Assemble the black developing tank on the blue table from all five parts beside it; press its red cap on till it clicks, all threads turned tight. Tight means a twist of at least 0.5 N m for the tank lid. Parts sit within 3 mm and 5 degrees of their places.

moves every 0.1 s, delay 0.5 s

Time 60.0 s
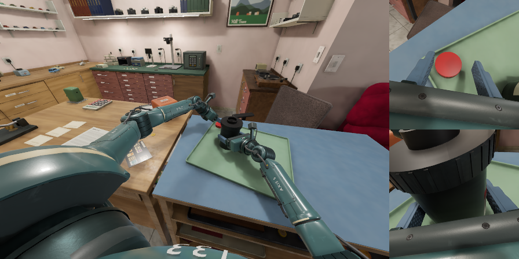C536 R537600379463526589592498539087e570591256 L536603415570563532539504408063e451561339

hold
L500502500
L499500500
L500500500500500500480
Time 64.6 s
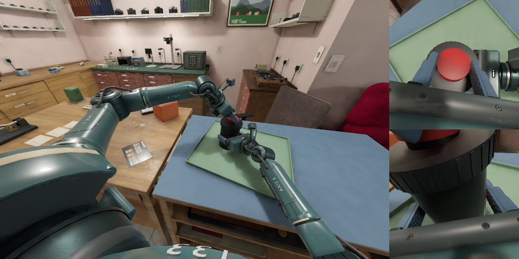C536 R537600379463526589592498539087e570591256 L543576375567568528532508406053e434545338

hold
hold
hold
L501500499
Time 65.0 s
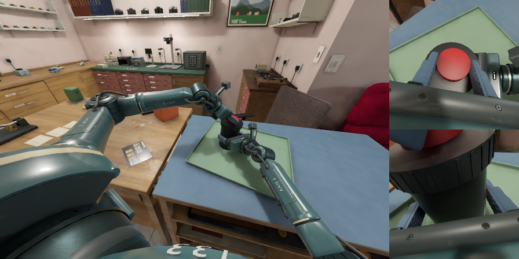C536 R537600379463526589592499539087e570591256 L543577375571564530533507406053e432546337

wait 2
L501503499499498499500
L501506499497496498500
L501509499
L501512500498499500500
L501516499
L501518499
L501519499
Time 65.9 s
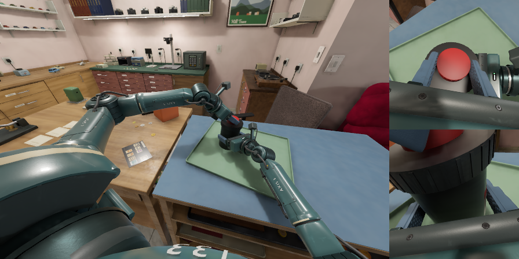C536 R537600379463525589592499539087e570591256 L543577375571563531535506407053e432547337

hold
hold
L501521499
L501523499
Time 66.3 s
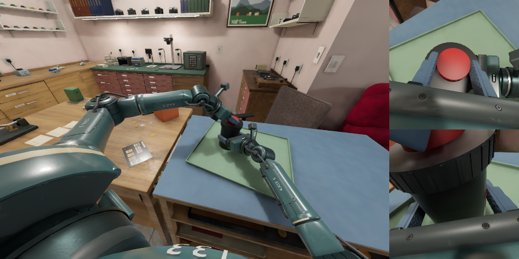C536 R537601379463526589592499539087e570591256 L543577376572561532537505407053e432547337

L501526499
L501528499
L501530499
L501532498
hold
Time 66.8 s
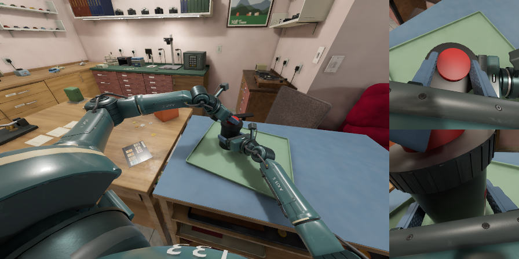C536 R537601379463526589592499539087e570591256 L543577376573561532537505407053e431548337

hold
L501524499
L502515499
L502507499
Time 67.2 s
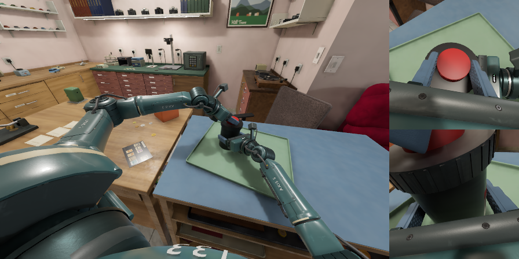C536 R538601379463526589592499539087e570591257 L543578376574559532537505407053e431549337

L502499499
L502498499
hold
hold
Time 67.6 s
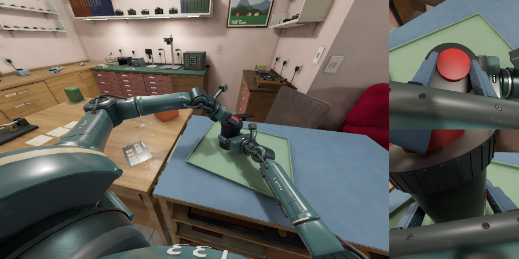C536 R537600379463526589592499539087e570591256 L543578376574559532537504407053e431548337

R499501500500500499519 L501498499500501500517
hold
L500499499499500500500
hold
